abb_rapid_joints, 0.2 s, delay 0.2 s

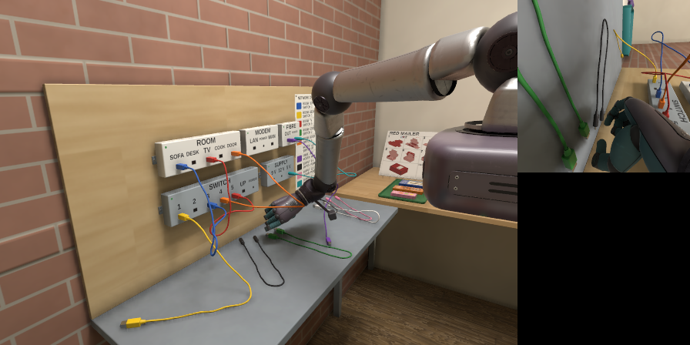R joints 18 96 -30 57 -71 -75 -24, 640 -177 860, 74 4 -67, -5 100 0, 14, tips 17 27 106, 17 67 108, 6 43 74, -10 41 66, -22 39 60. Torso joints 908. Base. Camera 80 568 1278, 61 -76 -24, -79 -62 -4
MoveAbsJ [18.3,96.3,-29.6,56.7,-71.4,-75.4,-23.9], vmax, fine, tool0;
g_MoveTo 13.7;
Set_thumb [16.9,26.7,106.2];
Set_index [17.3,67.4,108.1];
Set_middle [6.0,43.3,74.2];
Set_ring [-10.3,40.6,66.1];
Set_little [-21.7,39.3,59.6];
Set_torso [907.7];
Set_base [0.0,0.0,0.0];

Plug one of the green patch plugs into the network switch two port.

MoveAbsJ [18.6,99.9,-28.8,53.9,-70.3,-73.4,-24.7], vmax, fine, tool0;
Set_thumb [17.0,26.7,106.9];
Set_index [17.1,67.6,107.9];
Set_middle [5.7,43.5,73.9];
Set_ring [-10.3,40.6,66.2];
Set_little [-21.5,39.2,59.8];
Set_base [0.1,0.0,0.0];
